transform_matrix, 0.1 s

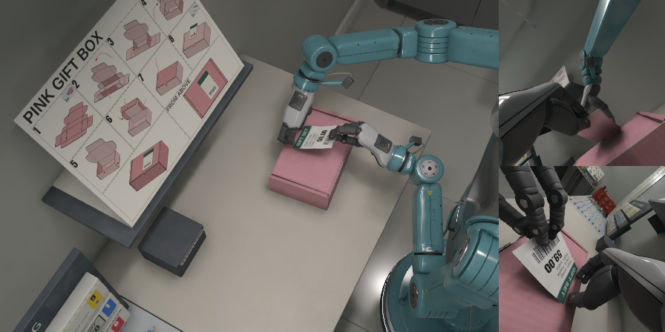R 578 -3 91, 7 1 -100, 7 100 1, 30, tips 16 25 125, 21 70 125, 4 70 125. L 474 -16 136, 88 8 -47, -47 -5 -88, 0, tips 14 -41 123, 20 -50 125, 4 -53 125. Base. Camera 218 701 1377, 28 -39 -88, -87 -49 -7
right matrix: -0.995 0.074 0.071 0.578 0.075 0.997 0.006 -0.003 -0.070 0.012 -0.997 0.091; gripper: 0.030; thumb: 0.016 0.025 0.125; index: 0.021 0.070 0.125; middle: 0.004 0.070 0.125
left matrix: 0.090 -0.467 0.880 0.474 -0.996 -0.048 0.076 -0.016 0.007 -0.883 -0.469 0.136; gripper: 0.000; thumb: 0.014 -0.041 0.123; index: 0.020 -0.050 0.125; middle: 0.004 -0.053 0.125
base: 0.000 0.000 0.000

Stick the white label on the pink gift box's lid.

right matrix: -0.995 0.074 0.068 0.578 0.074 0.997 0.008 -0.004 -0.067 0.013 -0.998 0.085; gripper: 0.031; thumb: 0.018 0.024 0.125; index: 0.021 0.069 0.126
left matrix: 0.090 -0.466 0.880 0.474 -0.996 -0.048 0.076 -0.016 0.007 -0.883 -0.469 0.143; thumb: 0.021 -0.065 0.113; index: 0.019 -0.035 0.118; middle: 0.005 -0.045 0.121
